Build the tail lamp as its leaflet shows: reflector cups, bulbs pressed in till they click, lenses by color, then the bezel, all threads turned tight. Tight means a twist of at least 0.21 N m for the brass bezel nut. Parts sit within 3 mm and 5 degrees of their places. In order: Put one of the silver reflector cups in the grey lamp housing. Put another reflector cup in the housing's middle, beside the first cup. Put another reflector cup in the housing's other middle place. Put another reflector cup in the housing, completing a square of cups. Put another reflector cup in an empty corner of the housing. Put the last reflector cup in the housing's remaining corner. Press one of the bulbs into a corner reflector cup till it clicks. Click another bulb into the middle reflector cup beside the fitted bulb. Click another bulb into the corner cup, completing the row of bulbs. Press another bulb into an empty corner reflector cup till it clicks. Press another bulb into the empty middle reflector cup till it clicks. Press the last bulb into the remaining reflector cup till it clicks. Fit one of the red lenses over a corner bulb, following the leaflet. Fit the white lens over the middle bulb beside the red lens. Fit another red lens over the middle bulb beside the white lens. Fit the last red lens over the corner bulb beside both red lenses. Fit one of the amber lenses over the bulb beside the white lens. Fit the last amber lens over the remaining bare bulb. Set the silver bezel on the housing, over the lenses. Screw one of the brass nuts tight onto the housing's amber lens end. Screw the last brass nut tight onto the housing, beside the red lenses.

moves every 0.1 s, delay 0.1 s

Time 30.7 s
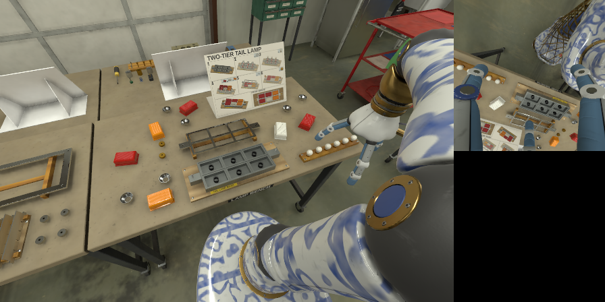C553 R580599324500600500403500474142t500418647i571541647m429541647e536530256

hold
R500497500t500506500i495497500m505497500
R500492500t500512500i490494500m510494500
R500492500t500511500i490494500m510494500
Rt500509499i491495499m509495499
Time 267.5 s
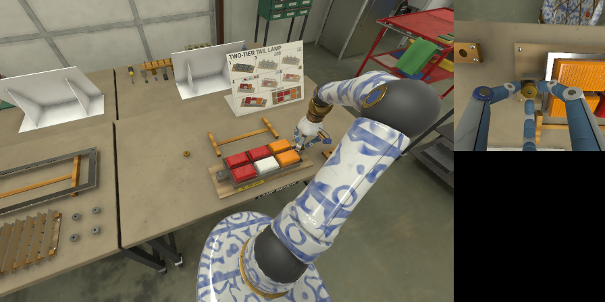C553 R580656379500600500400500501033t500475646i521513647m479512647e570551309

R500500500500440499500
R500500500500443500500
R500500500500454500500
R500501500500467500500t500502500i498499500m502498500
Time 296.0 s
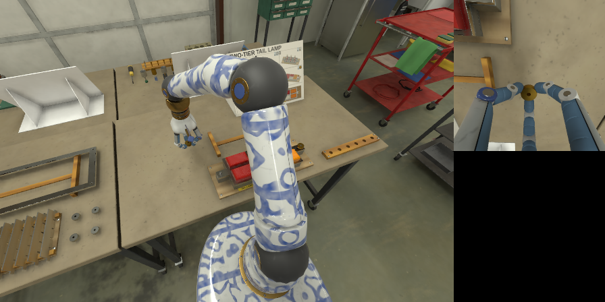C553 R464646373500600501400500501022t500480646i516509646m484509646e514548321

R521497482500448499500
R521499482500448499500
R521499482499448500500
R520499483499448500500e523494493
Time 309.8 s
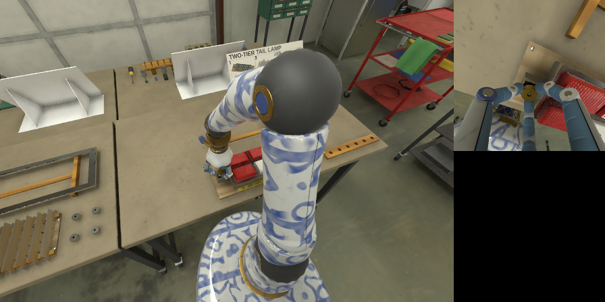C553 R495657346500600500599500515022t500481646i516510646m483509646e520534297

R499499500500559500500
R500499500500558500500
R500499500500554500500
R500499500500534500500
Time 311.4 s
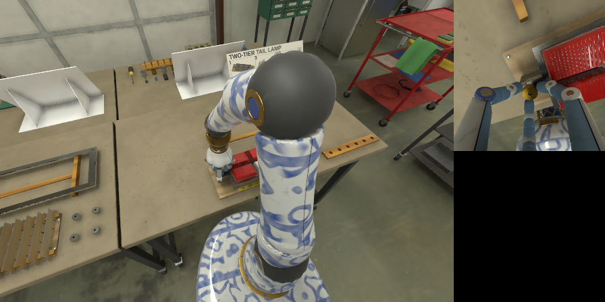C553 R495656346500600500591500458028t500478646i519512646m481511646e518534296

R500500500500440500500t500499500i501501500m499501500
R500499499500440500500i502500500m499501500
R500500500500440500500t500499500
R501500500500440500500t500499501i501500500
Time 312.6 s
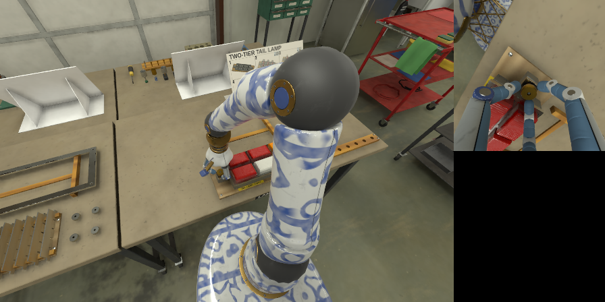C553 R495656346500600500442500581033t500475647i521512647m479512647e526534299

R500500500500440500500
R500500500500440500500
R500500500500440500500
R500500500500440500500
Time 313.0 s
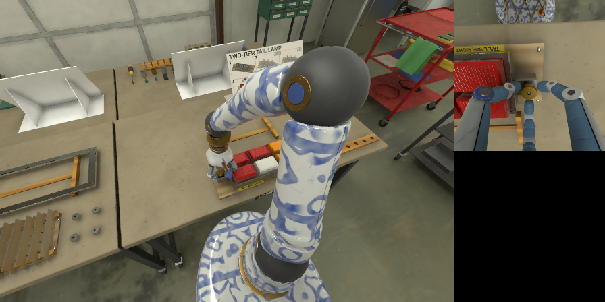C553 R495656346500600500400500508033t500475647i521512647m479512647e530535301

R500500500500439500500
R500499500501440500500
R500500500501440500500e517505509
R500500500500440500500
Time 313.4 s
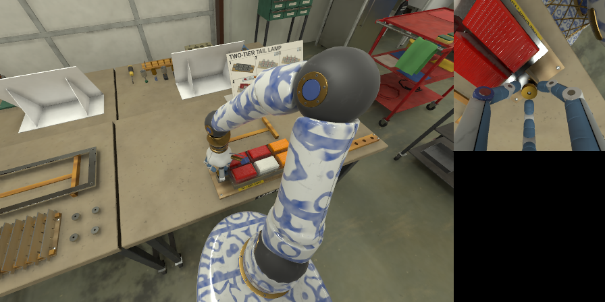C553 R495656346500600500430500428033t500475647i521512647m479512647e535536304

R500500500500440500500
R500500500500440500500
R500500500500440500500
R501500500500442500500
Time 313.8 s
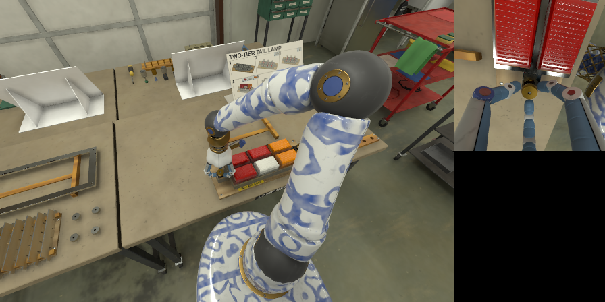C553 R495656346500600500511500401033t500475647i521512647m479512647e543540309

R501500500501454500500
R500501500501468500500t500503500i498499500m503499500
R500501500500482500500t500505500i496498500m504498500
R500501500500492500500t500505500m504498500
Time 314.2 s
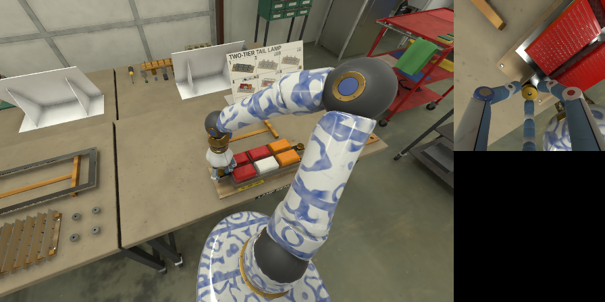C553 R495656346500600500565500424030t500477647i520512647m480511647e551544313

R500500500500501500500t500505500i496498500m504498500
R500500500500509500500t500502499i498499499m503499499
R500500500500528500500t500504498i493496497m507496497
R500500499500547500500t500507496i489494494m510493494
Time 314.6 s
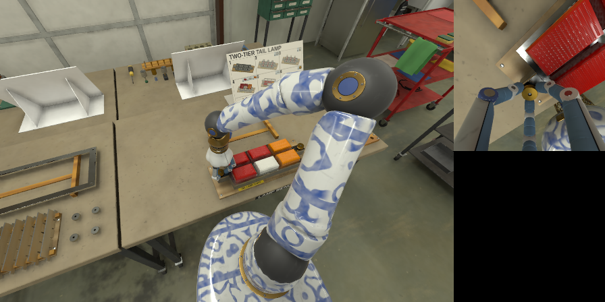C553 R495656346500600500560500420024t500481647i518510647m483511647e551544314

R500500499500557500500
R500499500500558500500
R500499500500558500500i490496496m508494496
R499499500500558500500i490497496
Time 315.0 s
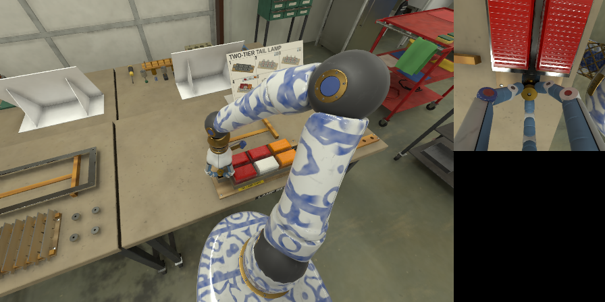C553 R495657346500600500483500401022t500481646i517509646m483510646e542539308

R499499500500558501500
R500499500500558501500
R500499500500558500500
R500499500499558500500
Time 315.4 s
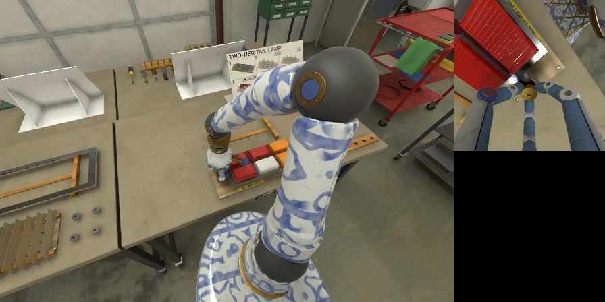C553 R495657346500600500416500446022t500481646i517509646m483510646e535536304

R499499500500559500500
R500499500500557500500
R500499500500558500500
R500499500500559500500
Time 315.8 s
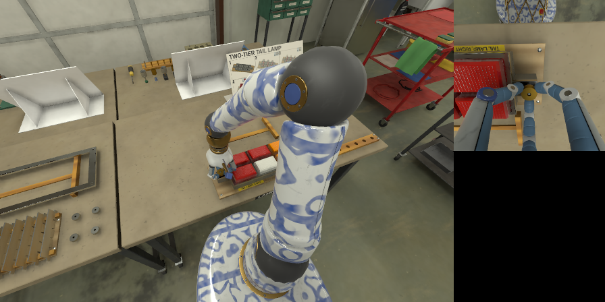C553 R495657346500600500404500528022t500481646i517509646m483509646e529535301

R500499500500558500500
R500499500500558500500
R500499500500557500500
R500499500500558501500
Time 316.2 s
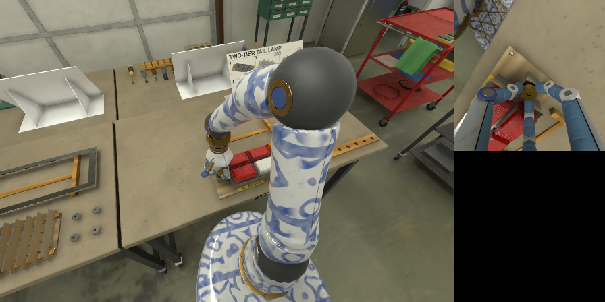C553 R495657346500600500457500590022t500481646i517509646m483509646e525534299

R500499500500559501500e497500498
R500499500500558500500
R500499500500558500500
R500499500500558500500
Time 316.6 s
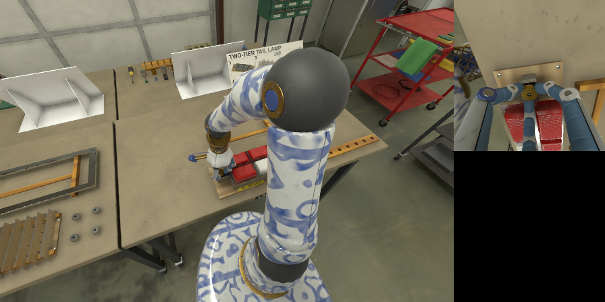C553 R495657346500600500539500592022t500481646i516509646m483510646e523534298

R500499500500559500500i491496496m509493495
R500499500500559500500
R500499500500559500500
R500499500500558500500
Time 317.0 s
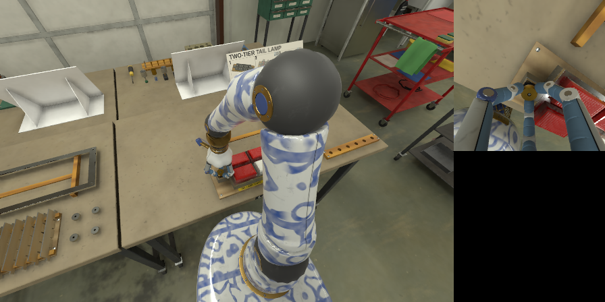C553 R495657346500600500595500531022t500481646i516509646m483509646e520534297

R499499500500558500500
R499499500500558500500
R500499500500558500500
R500499500500554500500
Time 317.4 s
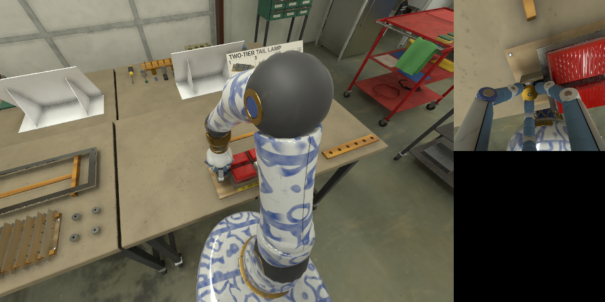C553 R495657346500600500586500450022t500481646i517510646m483510646e518534296

R500499500500535500500
R499499500500513500500
hold
hold
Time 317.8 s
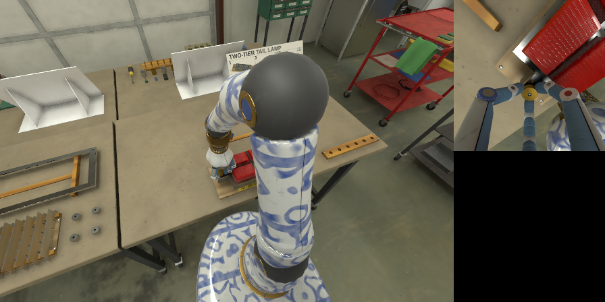C553 R495657346500600500558500419023t500481646i517510646m483510646e516534295

R500499500500501500500t500505498i493496497m506494497
Rt500502499i497499499m502498499
R500498500500499500500t500499500i501500500m499500500
R500497500500493500500t500499500i501501500m499501500
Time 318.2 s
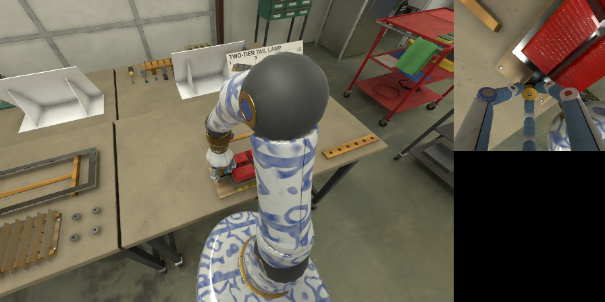C553 R495657346500600500557500418024t500481646i517510646m483510646e516534295

R500498500500474500500t500498500i501501500m499501500
R500499500500455500500t500498500i502501500m498501500
R500500500500445500500
R500500499500443500500
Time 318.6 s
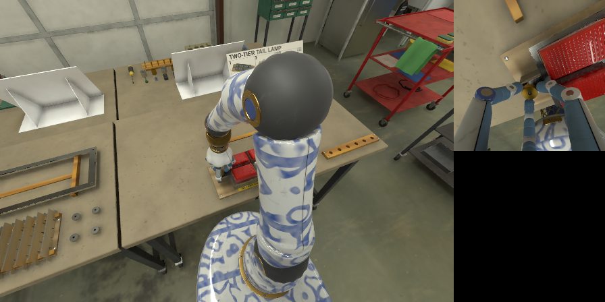C553 R495656346500600500587500451028t500478646i520511647m480511646e517534295

R500500499500443500500t500499500e508500503
R500500500500443500500t500498500i501501500m499501500
R500500501500443500500
R500500500500443500500
